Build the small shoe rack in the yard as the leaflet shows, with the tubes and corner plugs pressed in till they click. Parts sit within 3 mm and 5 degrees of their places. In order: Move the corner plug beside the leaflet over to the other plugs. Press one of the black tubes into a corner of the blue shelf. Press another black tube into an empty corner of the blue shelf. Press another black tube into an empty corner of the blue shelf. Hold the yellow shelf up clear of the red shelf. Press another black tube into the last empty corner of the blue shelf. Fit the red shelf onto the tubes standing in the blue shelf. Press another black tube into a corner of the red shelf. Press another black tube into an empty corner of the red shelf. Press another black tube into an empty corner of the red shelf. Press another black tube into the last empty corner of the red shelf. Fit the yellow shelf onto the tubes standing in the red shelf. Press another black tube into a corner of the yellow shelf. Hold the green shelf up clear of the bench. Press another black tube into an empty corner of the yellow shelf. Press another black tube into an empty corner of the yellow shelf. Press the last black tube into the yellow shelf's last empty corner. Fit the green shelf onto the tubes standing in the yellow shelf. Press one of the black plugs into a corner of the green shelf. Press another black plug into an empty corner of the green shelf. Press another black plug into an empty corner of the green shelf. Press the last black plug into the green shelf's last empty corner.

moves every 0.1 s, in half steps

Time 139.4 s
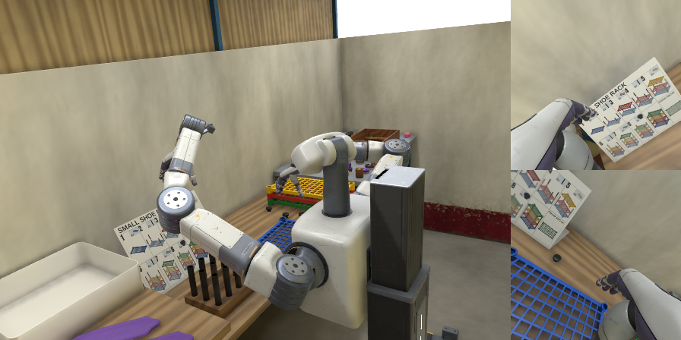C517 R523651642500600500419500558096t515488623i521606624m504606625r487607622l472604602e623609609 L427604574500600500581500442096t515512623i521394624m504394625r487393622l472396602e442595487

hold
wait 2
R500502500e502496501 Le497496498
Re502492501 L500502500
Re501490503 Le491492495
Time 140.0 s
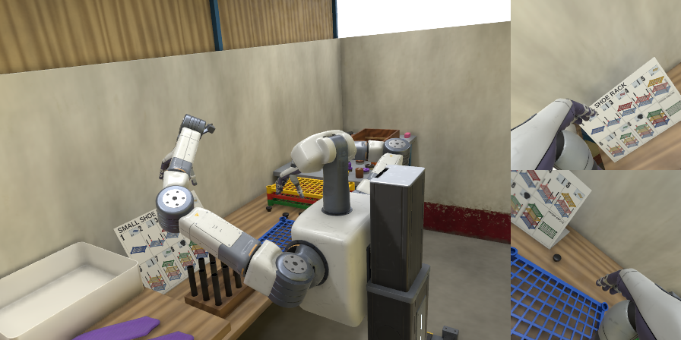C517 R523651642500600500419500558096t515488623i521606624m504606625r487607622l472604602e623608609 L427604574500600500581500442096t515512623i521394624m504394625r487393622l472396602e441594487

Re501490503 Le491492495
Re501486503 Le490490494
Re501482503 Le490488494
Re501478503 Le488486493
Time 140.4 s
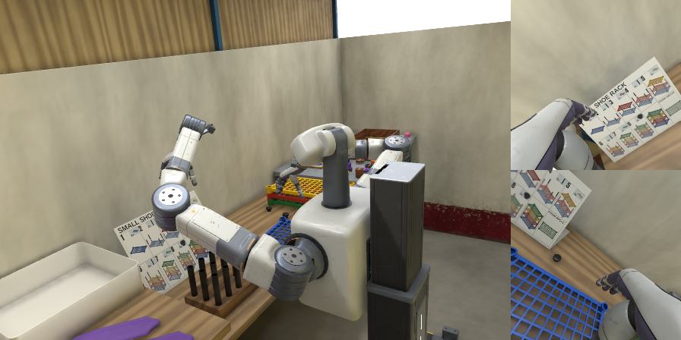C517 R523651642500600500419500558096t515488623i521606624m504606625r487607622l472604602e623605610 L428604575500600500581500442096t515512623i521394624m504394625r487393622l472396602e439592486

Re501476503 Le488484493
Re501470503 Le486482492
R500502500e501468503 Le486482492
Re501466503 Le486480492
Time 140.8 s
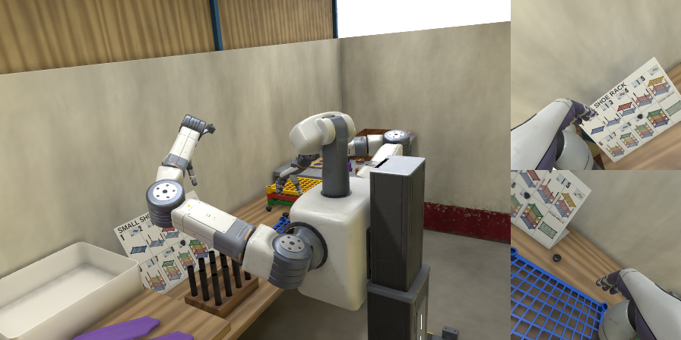C517 R523651642500600500419500558096t515488623i521606624m504606625r487607622l472604602e624600610 L427604575500600500581500442096t515512623i521394624m504394625r487393622l472396602e437589484

Re498464503 Le487478490
Re498464503 Le489478491
Re498468503 Le490480494
Re497470505 Le490482494
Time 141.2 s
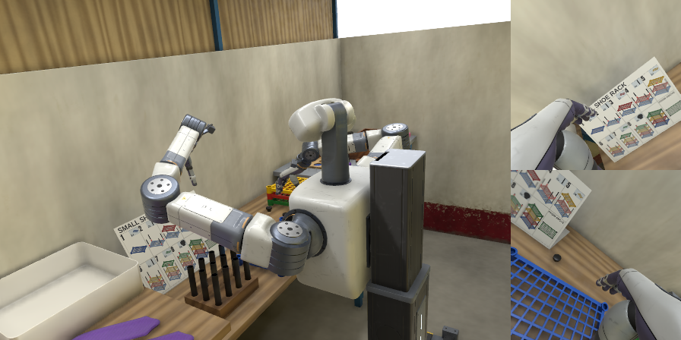C517 R523651642500600500419500558096t515488623i521606624m504606625r487607622l472604602e623593611 L427604574500600500581500442096t515512623i521394624m504394625r487393622l472396602e435585483

Re497470505 Le490480494
Re497470505 Le490478492
Re497474505 Le492480493
Re497476505 Le492480493
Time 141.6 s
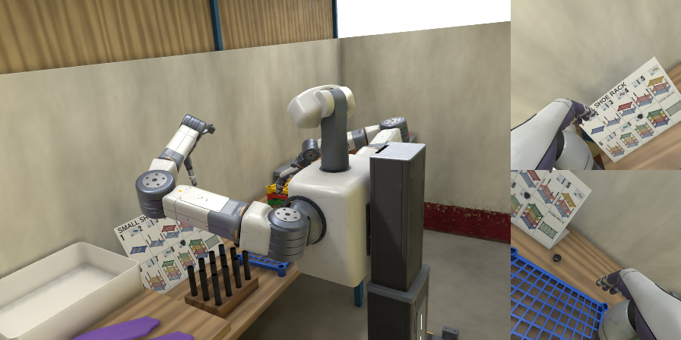C517 R523651642500600500419500558096t515488623i521606624m504606625r487607622l472604602e623588612 L427604574500600500581500442096t515512623i521394624m504394625r487393622l472396602e433581482

Re497478505 Le491480495
Re496478507 Le492478493
Re497478505 Le492478493
Re497480505 Le494478494
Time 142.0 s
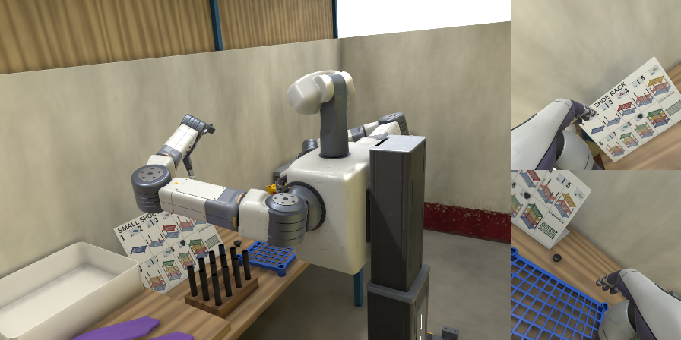C517 R523651642500600500419500558096t515488623i521606624m504606625r487607622l472604602e622583613 L427604574500600500581500442096t515512623i521394624m504394625r487393622l472396602e431577481

R500500500e497484505 Le496478495
Re498486503 Le495480497
Re498484503 Le496478495
R500498500e496486503 Le496480495
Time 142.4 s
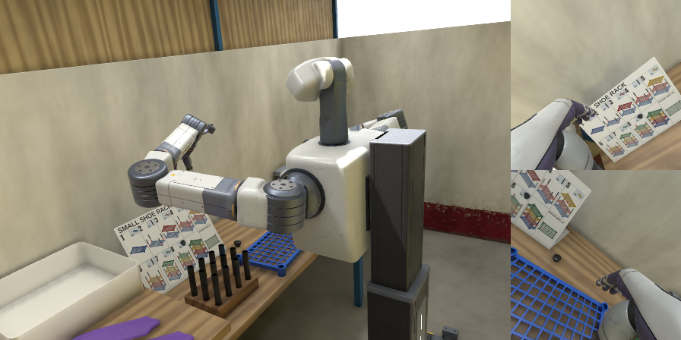C517 R523651642500600500419500558096t515488623i521606624m504606625r487607622l472604602e621580614 L428604575500600500581500442096t515512623i521394624m504394625r487393622l472396602e430573480

Re496488503 Le496482495
Re496488503 L500498500e497482498
Le497482496
Re497494501 Le499488497
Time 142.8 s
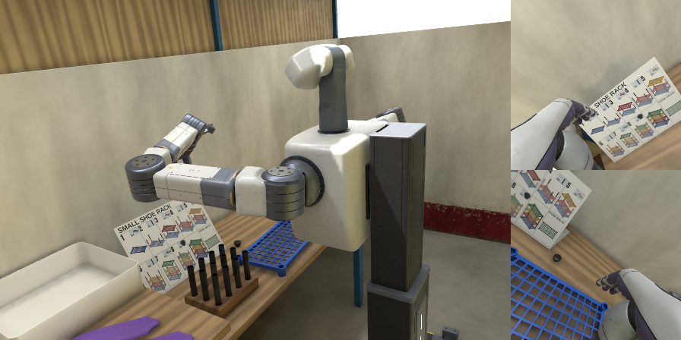C517 R523651642500600500419500558096t515488623i521606624m504606625r487607622l472604602e621578614 L427604574500600500581500442096t515512623i521394624m504394625r487393622l472396602e430569479

R500500500
Re500494500 Le498494499
R500498500
hold
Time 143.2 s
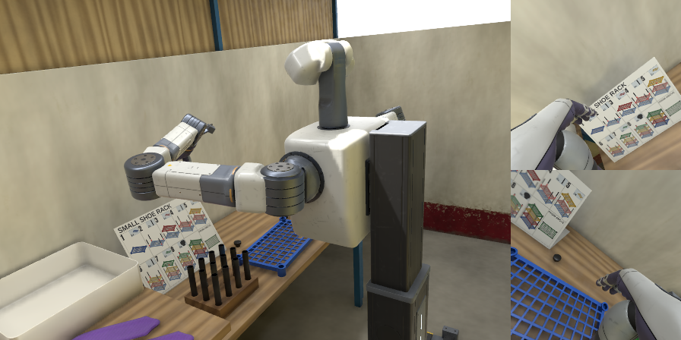C517 R523651642500600500419500558096t515488623i521606624m504606625r487607622l472604602e621577614 L427604575500600500581500442096t515512623i521394624m504394625r487393622l472396602e429568479

hold
hold
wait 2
Li501500500r500508501l500501501
Li502500500m501500500r500538496l502520507
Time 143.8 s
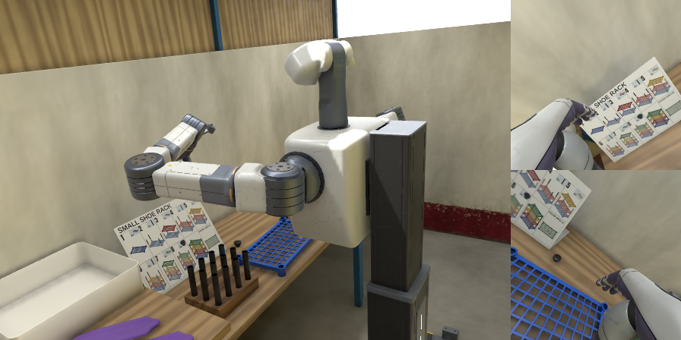C517 R523651642500600500419500558096t515488623i521606624m504606625r487607622l472604602e621577614 L427604574500600500581500442096t515512623i521394624m504394625r488395622l472396602e429568479

Li502500500m502500500r502563471l505552499
Lr502554450l507563471
Lr503527451l505542452
Li501500500r501505472
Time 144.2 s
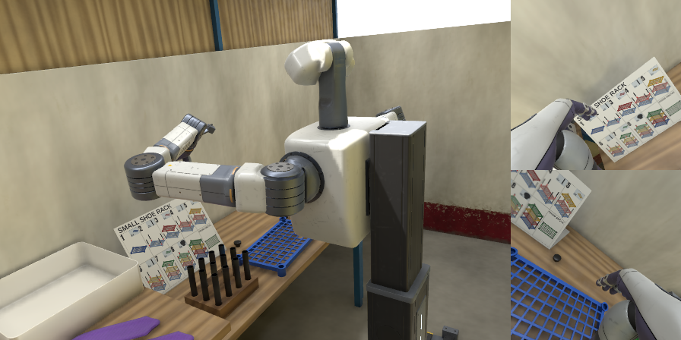C517 R523651642500600500419500558096t515488623i521606624m504606625r487607622l472604602e621577614 L427604575500600500581500442096t515512623i523394624m506394625r490460572l479462570e429568479

Ll500500484
Ll501500498
Lr500500499l501500498
Ri501500500r500492501l500499501 Lr500500499l500499497
Ri502500500m501500500r500462496l502480507
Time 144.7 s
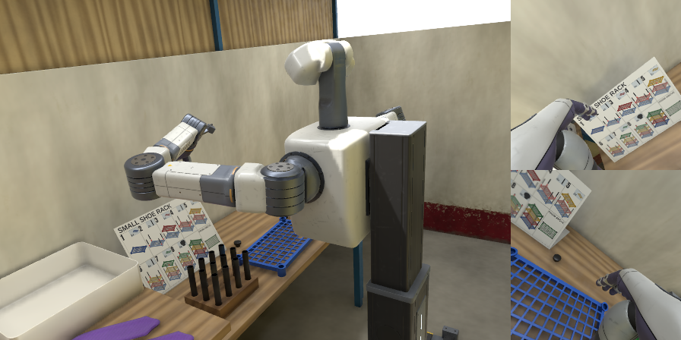C517 R523651642500600500419500558096t515488623i522605624m504606625r487602622l472603603e621577614 L428604575500600500581500442096t515512623i524395624m506394625r490460567l479461560e429568479

Rm502500500r502437471l505448498
Ri502500500m502500500r502446450l507437471
Rr502473451l505458452
Rr501495472
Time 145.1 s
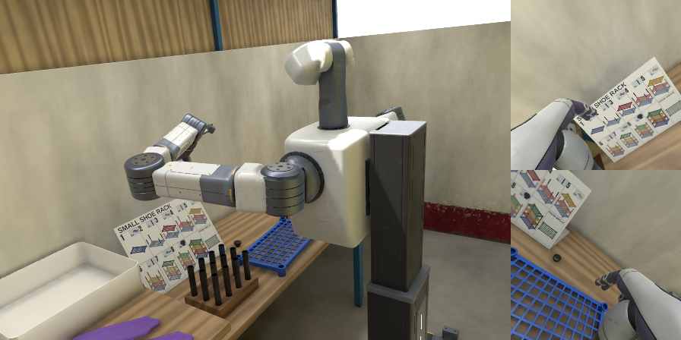C517 R523651642500600500419500558096t515488623i524605624m506606625r489540576l479538579e621577614 L428604575500600500581500442096t515512623i524395624m506394625r490460566l478461560e429568479

Rl500500482
hold
R490506501500502500500t500511501i500485501m500488500r500500499l501500498 L504508500500504500500t500489501i500515501m500512500
R474520502500508500500t500512501r500500499 L515524502500510500500t500488501
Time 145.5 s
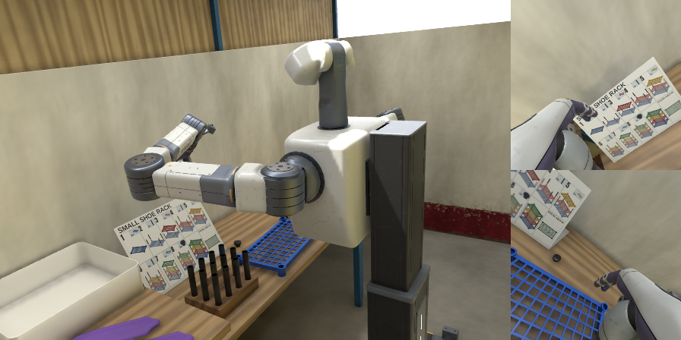C517 R522651642500600500419500559090t515493624i524597626m506600625r490540567l479539560e620579614 L428605575500600500580500441090t515507624i524403626m506400625r490460566l478461560e429568479

R451538502500514500500t500513501i500487500m500488500 L528548504500520500500t500487501i500513500m500512500
R428554506500520500500t500512500i500491500m500488500 L540570506500530500500t500488500i500511500m500512500
R412564506500524500500t500506500i500495500m500490500e415650492 L547584506500536500500t500487500i500512500m500512500
R406568505500526500500t500505500i500496500m500495500 L552590506500540500500t500488500i500512500m500512500
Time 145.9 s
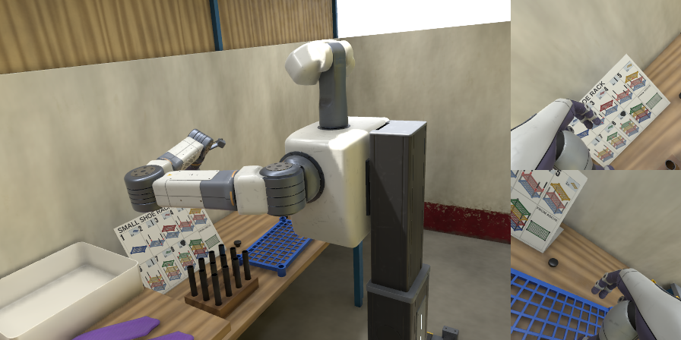C517 R508662643500600499428500569065t515506624i524585626m506586625r490540566l479539560e610605614 L436618576500600500567500426059t515491624i524419626m506415625r490460566l478461560e429575477

R404566504503526499500t500505500i500498500m500498500 L552588506500540500500t500489500i500512500m500512500e499542490
R407568503503526499500t501518499i499492500m500493499r500501498l500500498 L552588506500540500500t500490500i500505500m500512500
R407568503502526501500t500506500i500497500m500496500r500500499l500500499 L553588507501538498500t500492500i500505500m500505500
R408568506500526500500t500497500i500502500m501500500 L552590506501538498500t500498500m500504500
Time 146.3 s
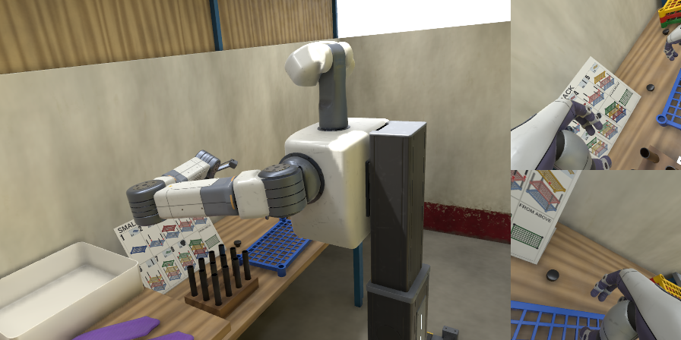C517 R492673644500600500439500579048t516518624i523580626m506581625r490540565l479539559e589625610 L445633577500600500548500412039t515480624i524427626m506427625r490460566l478461560e429584476

R406570505500526500500m500503500r500500501l500500501 L544592506500538500500t500497500
R406570505502526501500i500503500 L532592504500538500500t500493499i499504499m500506499r500500499l501500499e508540498
R409568507502526501500t500498500m500501500 L520580502500534500500t500498500i499500500m500501500l501500500
R410566505502526501500 L511564501501526498500i500499500
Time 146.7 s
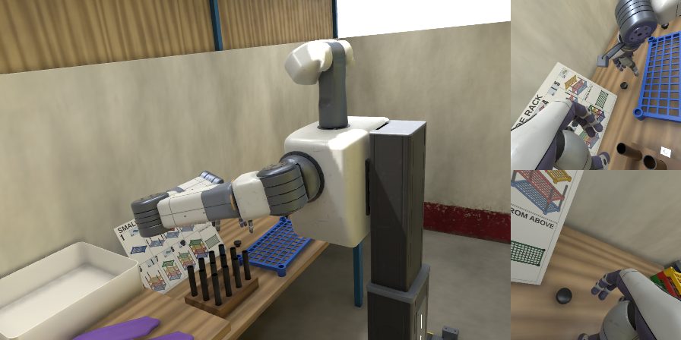C517 R474687645500600499454501589060t515509624i524584626m506584625r490540566l479539560e566633603 L452650578500600499525500403030t515475624i523430625m506431625r490460566l479461559e430592476

R424558506503522499500 L503540499501516498500
R441544504503518499500 L500518500
R463528505502512501500
hold
